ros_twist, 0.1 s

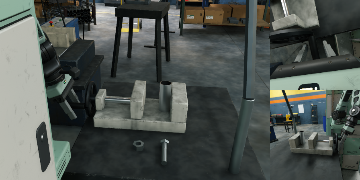R 575 -134 48, 10 -40 -91, -99 0 -11, 53. Camera -233 -413 525, 90 9 -43, 10 -99 1

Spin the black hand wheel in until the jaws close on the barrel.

twist: {linear: {x: 0.000, y: 0.000, z: 0.000}, angular: {x: 0.00, y: 0.00, z: 0.00}}
gripper: {position: 0.019}
